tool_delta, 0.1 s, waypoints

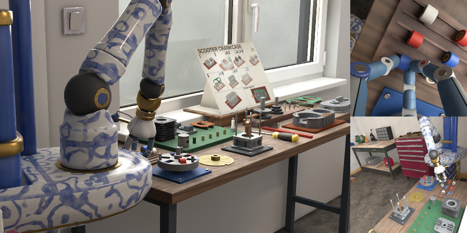R -122 540 1777, -23 95 19, 67 1 75, 12, tips 0 -24 148, 7 6 147, -7 6 147. Base. Camera 567, 0 22 98, 100 -1 0

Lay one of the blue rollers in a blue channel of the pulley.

R500500501499500501488t500511495i493493495m506492495 B500500500
